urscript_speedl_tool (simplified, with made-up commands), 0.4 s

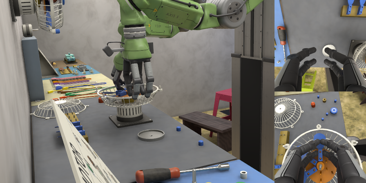R -63 232 1153, -18 86 48, 95 3 30, 0, tips 18 -6 146, 18 7 146, -18 12 146, -18 -12 146. L -9 196 859, 0 100 0, -32 0 95, 21, tips 19 19 146, 18 -19 146, -18 -18 147, -18 19 146. Base. Camera 355, -1 22 98, 100 7 0

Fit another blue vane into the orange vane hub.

right: speedl(in_tool([0.000, 0.000, 0.000, 0.00, 0.00, 0.00]), a=5)
right: rq_move(217)
right: set_thumb([0.000, -0.025, 0.002])
right: set_index([0.000, 0.028, 0.003])
right: set_middle([0.000, 0.025, 0.003])
right: set_ring([0.000, -0.020, 0.003])
left: speedl(in_tool([0.000, 0.000, 0.000, 0.00, 0.00, 0.00]), a=5)
left: rq_move(211)
left: set_thumb([0.000, 0.000, 0.000])
left: set_index([0.000, 0.000, 0.000])
left: set_middle([0.000, 0.000, 0.000])
left: set_ring([0.000, 0.000, 0.000])
set_base([0.000, 0.000, 0.000])
